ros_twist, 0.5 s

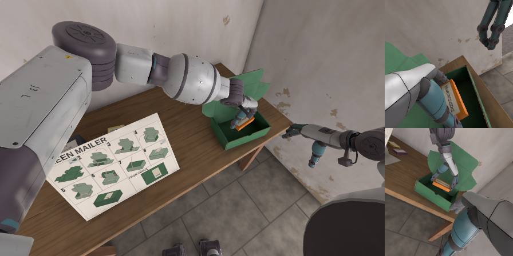R 361 -484 155, 0 0 -100, 97 25 0, 119, tips 21 -14 152, 30 130 153, 6 130 154. L 572 -326 113, 0 0 -100, -49 87 0, 108, tips 21 7 153, 30 -123 156, 6 -121 155. Base. Camera 118 -11 744, 57 -8 -82, -14 -99 0

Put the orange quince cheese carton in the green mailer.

right_twist: {linear: {x: 0.000, y: 0.000, z: 0.000}, angular: {x: 0.00, y: 0.00, z: 0.00}}
right_gripper: {position: 0.119}
right_thumb: {thumb_x: 0.000, thumb_y: 0.000, thumb_z: 0.000}
right_index: {index_x: 0.000, index_y: 0.000, index_z: 0.000}
right_middle: {middle_x: 0.000, middle_y: 0.000, middle_z: 0.000}
left_twist: {linear: {x: 0.000, y: -0.001, z: -0.112}, angular: {x: 0.00, y: 0.00, z: 0.00}}
left_gripper: {position: 0.094}
left_thumb: {thumb_x: 0.000, thumb_y: 0.000, thumb_z: 0.000}
left_index: {index_x: 0.000, index_y: 0.000, index_z: 0.000}
left_middle: {middle_x: 0.000, middle_y: 0.000, middle_z: 0.000}
cmd_vel: {linear: {x: 0.000, y: 0.000}, angular: {z: 0.000}}
